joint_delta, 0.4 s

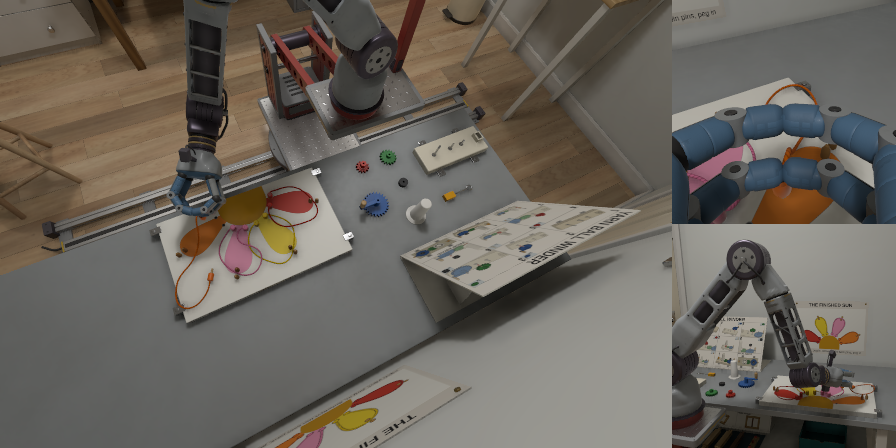R joints 85 36 125 116 62 -72, 552 -551 121, 84 -45 -31, -47 -88 0, 0, tips 18 -5 131, 18 5 132, -18 6 131, -18 -8 131. Torso joints 341. Base. Camera 891 -418 790, -27 22 -94, 42 90 9

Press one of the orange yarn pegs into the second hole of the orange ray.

R514541527512535436500t500507495i500490494m500490494r500510494
